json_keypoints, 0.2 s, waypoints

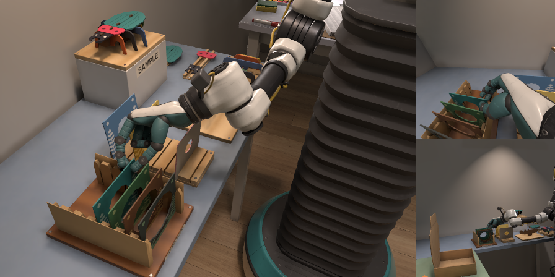R 533 -394 98, 72 -3 -69, 6 -99 10, 8, tips 16 37 123, 24 60 125, 7 60 125, -10 41 59, -22 41 53. Base. Camera 866 -88 540, -68 -32 -65, -46 89 4
{"arm": {"points": [445.6, -390.7, 180.3, 531.8, -380.6, 96.3, 533.4, -408.1, 99.2], "thumb": [15.6, 37.3, 123.3], "index": [23.7, 60.1, 125.3], "middle": [6.6, 59.9, 125.0], "ring": [-9.7, 40.8, 59.1], "little": [-22.1, 40.5, 53.5]}, "base": [0.0, 0.0, 0.000]}

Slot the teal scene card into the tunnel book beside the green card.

{"arm": {"points": [445.7, -389.8, 183.5, 531.8, -376.3, 99.2, 533.7, -410.6, 102.7], "thumb": [14.6, 30.3, 124.3], "index": [23.9, 60.0, 125.3], "middle": [6.6, 60.7, 125.0], "ring": [-9.8, 40.3, 64.0], "little": [-22.1, 40.5, 56.5]}, "base": [-0.1, -0.6, 0.001]}
